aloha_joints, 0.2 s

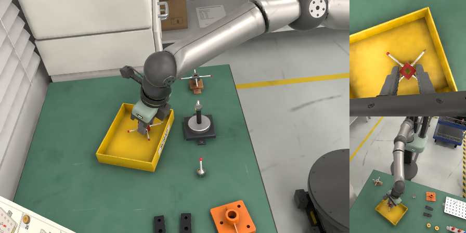R joints -4 70 30 37 -46 67 -120, 809 116 32, 28 -19 -94, -55 -84 0, 29. Torso joints 452. Camera 715 765 696, 2 -71 -70, -99 6 -8
[-0.064, 1.214, 0.524, 0.645, -0.810, 1.174, -2.091, 0.27, 0.452]

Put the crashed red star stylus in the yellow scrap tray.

[-0.063, 1.223, 0.519, 0.657, -0.812, 1.154, -2.081, 0.45, 0.452]
